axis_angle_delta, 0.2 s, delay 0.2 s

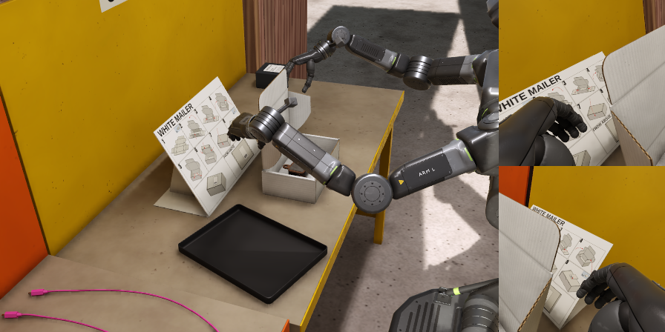R 673 -173 1029, 11 47 -88, 87 38 32, 48, tips 15 15 125, 21 78 126, 4 78 125, -13 79 122, -27 81 109. L 673 205 1027, 10 -47 -88, -87 39 -31, 48, tips 15 -15 124, 21 -78 126, 4 -78 125, -12 -79 122, -28 -81 109. Base. Camera 93 1512 1810, 35 -78 -52, -92 -39 -5

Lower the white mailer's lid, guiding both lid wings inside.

right position: -0.9 6.5 -0.2; rotation: 0.13 -0.99 0.08 0.6; gripper: 4.8; thumb: 0.0 0.0 0.0; middle: 0.0 0.0 0.0; ring: 0.0 0.0 0.1; little: 0.0 0.0 0.0
left position: -0.8 -6.4 -0.1; rotation: -0.08 -0.98 -0.17 0.7; gripper: 4.8; thumb: 0.0 0.0 0.0; index: 0.0 0.0 0.0; middle: 0.0 -0.1 0.0; ring: 0.0 0.0 0.0; little: 0.0 0.0 0.0
base: 0.0 0.0 0.0
